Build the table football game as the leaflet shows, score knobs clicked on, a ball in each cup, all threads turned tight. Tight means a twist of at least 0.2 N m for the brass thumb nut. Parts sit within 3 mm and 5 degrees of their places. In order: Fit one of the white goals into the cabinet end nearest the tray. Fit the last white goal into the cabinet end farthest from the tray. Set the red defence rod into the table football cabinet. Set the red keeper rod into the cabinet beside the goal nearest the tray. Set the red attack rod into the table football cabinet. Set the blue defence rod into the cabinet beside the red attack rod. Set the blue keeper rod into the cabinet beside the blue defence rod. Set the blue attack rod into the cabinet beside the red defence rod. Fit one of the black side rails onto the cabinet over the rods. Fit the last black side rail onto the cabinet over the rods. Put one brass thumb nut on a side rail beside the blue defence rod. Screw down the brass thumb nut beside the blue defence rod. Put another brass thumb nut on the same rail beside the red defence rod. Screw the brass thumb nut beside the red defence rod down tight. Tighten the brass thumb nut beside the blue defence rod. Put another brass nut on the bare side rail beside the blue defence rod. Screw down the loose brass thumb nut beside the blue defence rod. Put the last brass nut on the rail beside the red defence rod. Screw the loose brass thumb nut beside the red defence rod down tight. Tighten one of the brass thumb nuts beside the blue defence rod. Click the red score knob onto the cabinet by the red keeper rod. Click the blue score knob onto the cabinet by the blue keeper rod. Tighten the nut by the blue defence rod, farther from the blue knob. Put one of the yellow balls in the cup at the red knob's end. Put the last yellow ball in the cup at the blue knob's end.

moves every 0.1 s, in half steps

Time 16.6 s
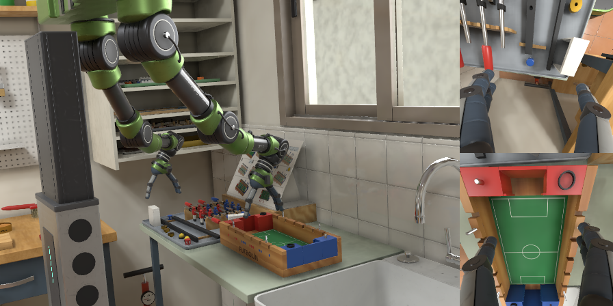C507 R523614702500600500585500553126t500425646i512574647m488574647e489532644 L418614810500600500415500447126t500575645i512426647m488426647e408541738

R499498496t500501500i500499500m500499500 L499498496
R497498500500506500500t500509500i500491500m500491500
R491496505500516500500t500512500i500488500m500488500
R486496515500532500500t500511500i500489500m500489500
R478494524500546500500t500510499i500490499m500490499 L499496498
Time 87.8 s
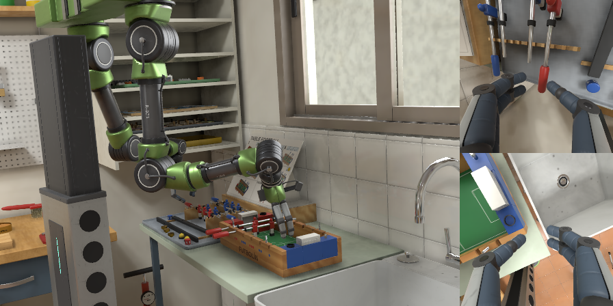C507 R534607612520598495514492401033t500474645i512524646m488525646e443560621 L444623819539590522422545456032t500525646i512476646m488476646e397553738

L497546500
L497542497
L497532497
L499518498
hold
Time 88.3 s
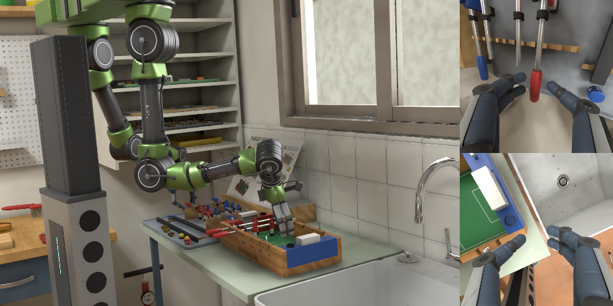C507 R534607612520598495514492401033t500474645i512524646m488525646e443560621 L443630819539590522422545456032t500525646i512476646m488476646e397553739

hold
Lt500496500i500504501m500503501
Lt500488500i500511501m500511501
Li500512500m500511500
Lt500496499i500504499m500503499
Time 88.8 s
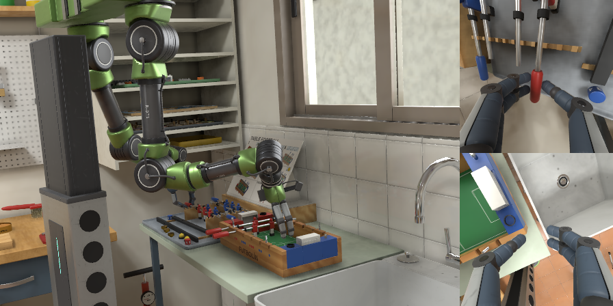C507 R534607612520598495514492401033t500474645i512524646m488525646e443560621 L443630819539590522422545456015t500516646i512484647m488484647e397553739

Lt500489496i500509497m500509497
Lt500483492i500513494m500513495
Lt500478489i500518492m500517493
Lt500478489i500518492m500518493
Li500519492m500518492
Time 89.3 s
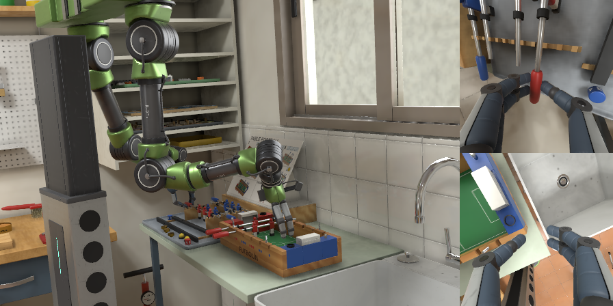C507 R534607612520598495514492401033t500474645i512524646m488525646e443560621 L443630819539590522422545456012t500514644i512485646m488485646e398553739

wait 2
L499482498
L499462496
L502434490502498496500
L505414478503494495500
L511402454507488486500
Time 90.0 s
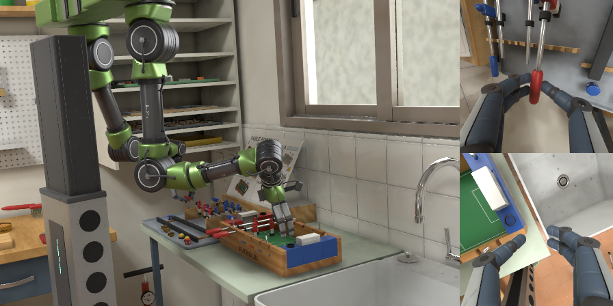C507 R534607612520598495514492401033t500474645i512524646m488525646e443560622 L444621818540589523423546455011t500514644i512485646m488485646e396554736

L518400429510482481500
L525414403512478480500
L533430385511474482500
L538450375508470488500
L540464371505468490500
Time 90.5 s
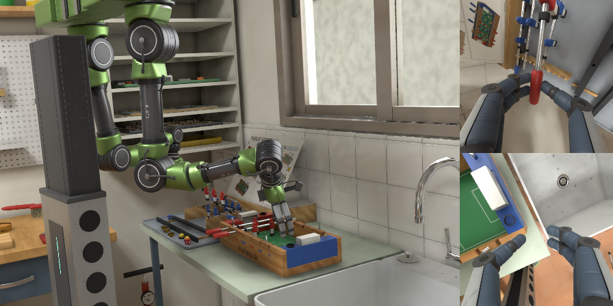C507 R534607612520598495514492401033t500474645i512524646m488525646e443560622 L450604798544581538438558448011t500514644i512485646m488485646e388559716

L541476370500468494500
L540486368499468496500
L540492368499468498500
L540496368499466498500
L540498368497466497500
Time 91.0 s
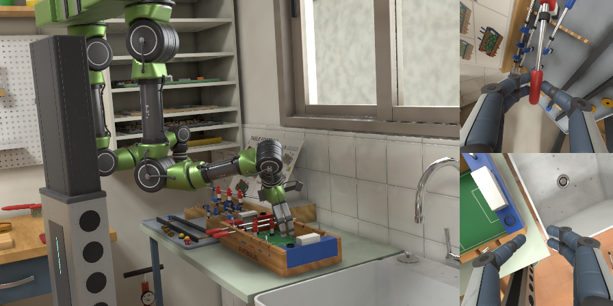C507 R534607612520598495514492401033t500474645i512524646m488525646e443560621 L459600770535580549453560435011t500514644i512485646m488485646e379560705

L540498368496466498500
L543500369494468500500
L543500369493468501500
L543500369490468501500
L543500369487466500500
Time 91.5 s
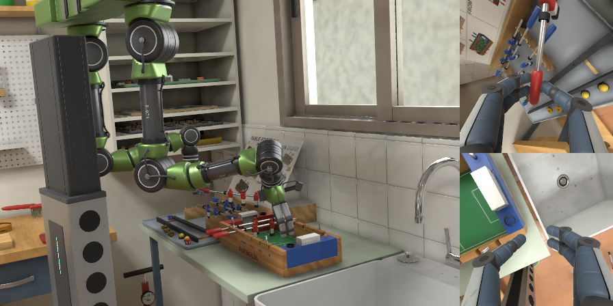C507 R534607612520598495514492401033t500474645i512524646m488525646e443560621 L468600742522582554471558424011t500514644i512485646m488485646e379560706

L543498369483466501500
L541498370479466503500t500480491m500519492
L543498371477468504500
L543498371479468503500
L544498370484466500500
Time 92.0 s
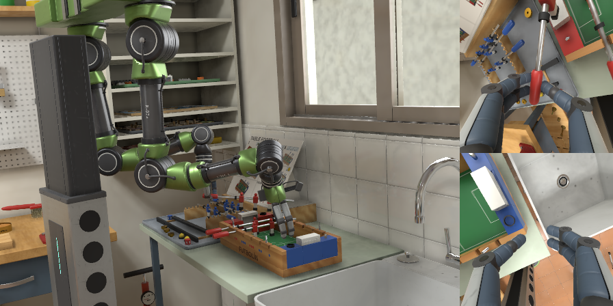C507 R534607612520598495514492401033t500474645i512524646m488525646e443560621 L477600714507588546490547412011t500514644i512485646m488485646e390560706

L543498369490466498500
L543500369495466497500
L543500369497466497500
L541504370497466497500
L541508370497466497500
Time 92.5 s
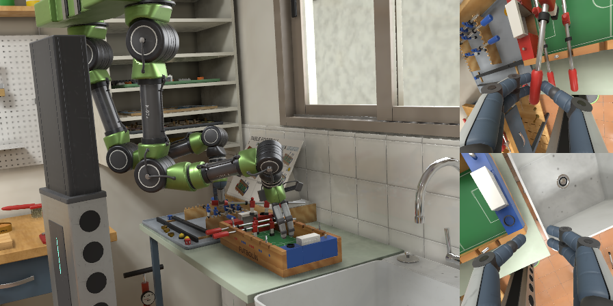C507 R534607612520598495514492401033t500474645i512524646m488525646e443560621 L487601686496590543514544411011t500514644i512485646m488485646e404557700

L540514371497468497500
L541520373497468497500
L540532377497468497500
L536544385499470496500
L527560409500476497500
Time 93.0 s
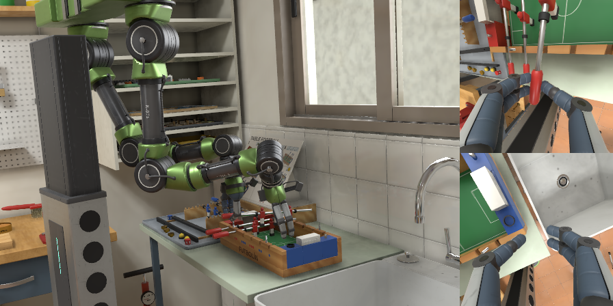C507 R534607612520598495514492401033t500474645i512524646m488525646e443560621 L496606658486590541535543417011t500514644i512485646m488485646e419550688

L518568435500484497500
L508562467499490498500
L502548487
L499528498
hold
